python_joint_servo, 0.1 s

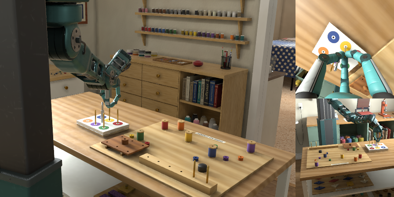R joints -11 56 47 39 -81 114, 665 196 944, 7 7 -100, -21 -98 -8, 0, tips 0 -8 151, 9 5 151, -6 4 151. Torso joints 671. Base. Camera -633 -582 1404, 88 39 -27, 42 -91 2
arm.servo_j([-0.200, 0.977, 0.819, 0.687, -1.420, 1.987])
arm.gripper.move(0.000)
arm.move_thumb(0.000, -0.008, 0.151)
arm.move_index(0.009, 0.005, 0.151)
arm.move_middle(-0.006, 0.004, 0.151)
torso.move(0.671)
base.move(0.000, 0.000, 0.000)

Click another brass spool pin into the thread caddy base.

arm.servo_j([-0.200, 0.974, 0.810, 0.688, -1.410, 1.978])
arm.gripper.move(0.004)
arm.move_thumb(0.001, 0.005, 0.143)
arm.move_index(-0.010, -0.006, 0.138)
arm.move_middle(0.012, -0.004, 0.139)
